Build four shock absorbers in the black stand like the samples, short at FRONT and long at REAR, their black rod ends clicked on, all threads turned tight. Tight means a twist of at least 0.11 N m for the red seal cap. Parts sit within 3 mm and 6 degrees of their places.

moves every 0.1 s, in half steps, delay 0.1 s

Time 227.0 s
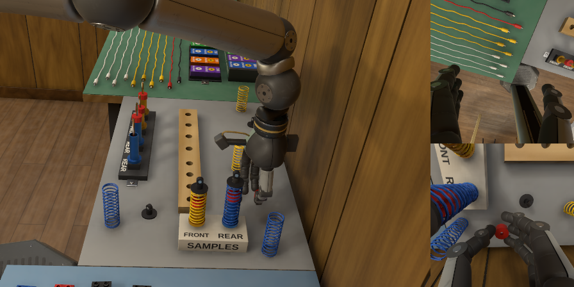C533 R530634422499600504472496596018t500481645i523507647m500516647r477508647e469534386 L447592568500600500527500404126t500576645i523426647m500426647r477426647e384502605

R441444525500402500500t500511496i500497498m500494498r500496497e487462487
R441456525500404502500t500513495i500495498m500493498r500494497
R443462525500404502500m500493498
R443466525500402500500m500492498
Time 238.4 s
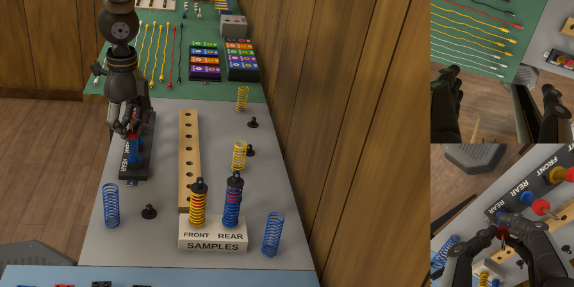C533 R465629456506600501562495578013t500484645i523503644m500515646r477508647e469528388 L447592569500600500527500404126t500576645i523426647m500426647r477426647e385502604

R500502502498568502500
R500502500500538500500
R498502498500512500500
hold
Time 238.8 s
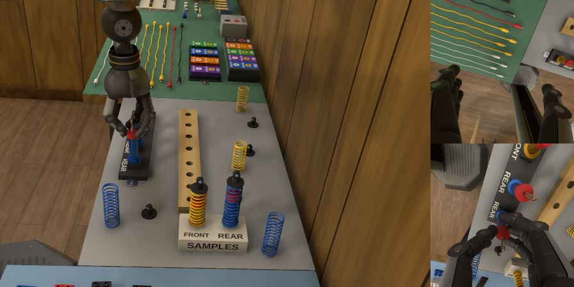C533 R466629456506600498589496546013t500484645i523503644m500515646r477508647e470530391 L447592569500600500527500404126t500576645i523426647m500426647r477426647e385502604

hold
Rt500507497m500494498r500496498
R498504498t500502499m500498499r500499499
Rt500499500m500501500r500501500
R496500498i500501500
R496500498500494502500t500499500i500502500m500501500r500501500
R498502496500480500500t500499500m500501500r500501500
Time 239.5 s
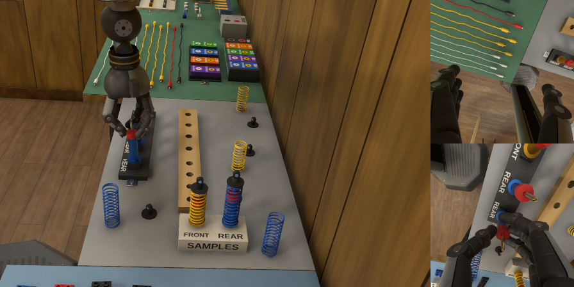C533 R465629456505600498588496548017t500482645i523504644m500517646r477509646e471530391 L447592569500600500527500404126t500576645i523426647m500426647r477426647e385502604

R496502492502444500500t500497500i500504500m500503500r500504500e494496490
R493500488502408500500t500493500i500510501m500507500r500511500e489494480
R493498488502392500500t500489500i500517502m500512500r500518500e489496474
R495498486500392500500t500491500i500516502m500509500r500513500e491502472
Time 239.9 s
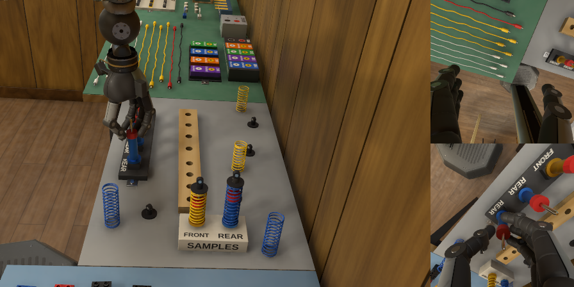C533 R465630455505600502547496588028t500477645i523512645m500523646r477518646e469529387 L447592569500600500527500404126t500576645i523426647m500426647r477426647e384502604

R499498488500390500500t500496500m500504501r500507501e491500474
R501500488500388502500t500501500m500499501e489496478
R504498490500388500500m500497500r500499500e491496482
R506498490502390500500m500497500e491496486
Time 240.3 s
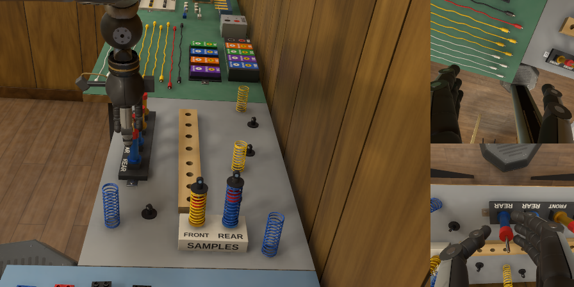C533 R465630452501600504467496594035t500473645i523523646m500526647r477525647e466528382 L447592568500600500527500404126t500576645i523426647m500426647r477426647e385502604

R506498492500388500500e496492494
R508500494500390500500m500498500e500492504
R508498496500390500500m500499500e502492510
R508498498500390500500e505490514
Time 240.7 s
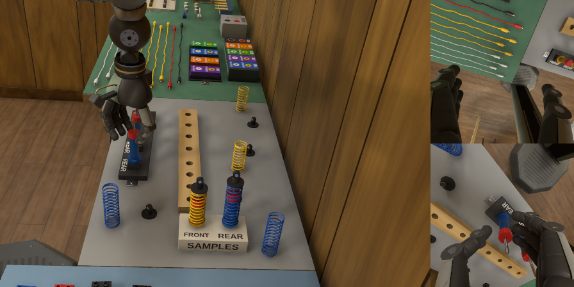C533 R467629451497600504408496540032t500474645i523523646m500524646r477524646e466526382 L447592568500600500527500404126t500576645i523426647m500426647r477426647e385502604

R506500500500390500500e507490520
R508498502500390500500
R508498502500388498500
R504500504500388498500e507482530
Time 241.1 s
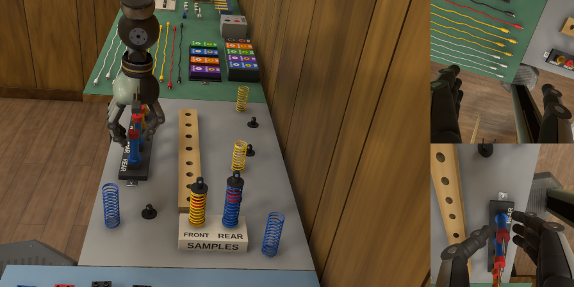C533 R469629451495600500409496459032t500474645i523523646m500524646r477524646e467524386 L447592569500600500527500404126t500576645i523426647m500426647r477426647e385502604

R502500506500390498500
R502498506500390498500
R500498506500390498500e505484528
R498500506500390500500
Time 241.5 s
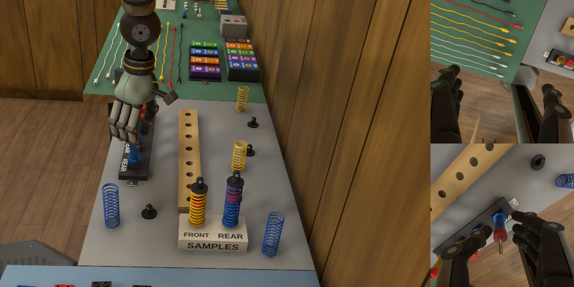C533 R470630453498600496468496405032t500474645i523523646m500524646r477524646e468520392 L447592569500600500527500404126t500576645i523426647m500426647r477426647e385502604

R494500508500388500500e503482524
R494498506502388498500e499482518
R492498504502390498500e502504502
R490498502502390498500e502512494
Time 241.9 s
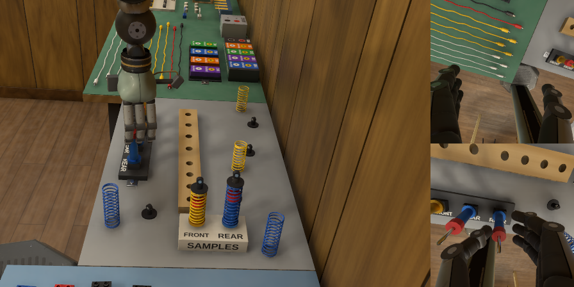C533 R469629454502600496548495412032t500474645i523523646m500524646r477524646e469518395 L447592569500600500527500404126t500576645i523426647m500426647r477426647e385502604

R488500501502390500500
R490498500502392500500
R492498498500410500500
R492498498500432498500
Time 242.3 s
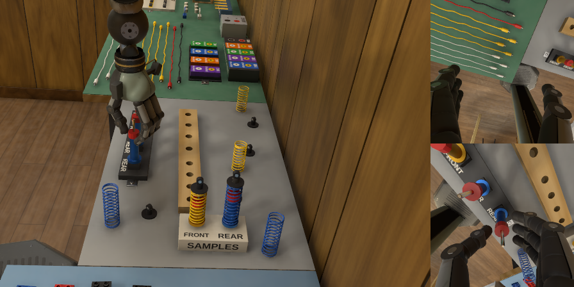C533 R467630455504600498595496470032t500474645i523523646m500524646r477524646e468518394 L447592568500600500527500404126t500576645i523426647m500426647r477426647e385502604

R496498498502464500500
R498500498500488500500
hold
hold
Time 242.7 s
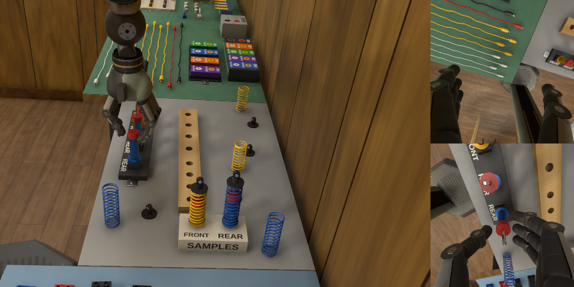C533 R467630455504600499599495486032t500474645i523523646m500524646r477524646e468518394 L447592568500600500527500404126t500576645i523426647m500426647r477426647e385502604

R500498500500496500500t500502500i500499500m500499500r500499500
R502498502502490500500t500505500i500496500m500495500r500495500
Ri500492500m500492500r500492500
R500500498500498500500t500505500i500496500m500495500r500496500
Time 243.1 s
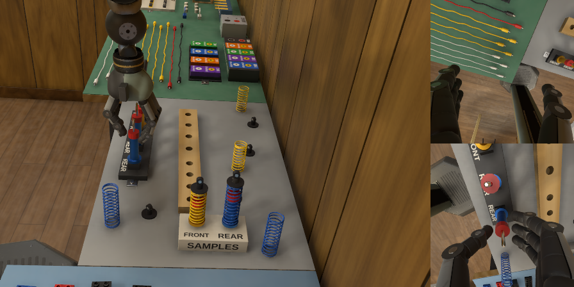C533 R467630455504600500599496490025t500477645i523520646m500521647r477520646e468518393 L447592569500600500527500404126t500576645i523426647m500426647r477426647e385502604

Rt500505500i500496500m500495500r500495500
Rt500502500i500496500m500499500r500496500
R498500500t500505498i500498500m500496499r500497499
R496500500t500511495i500496498m500493497r500496498
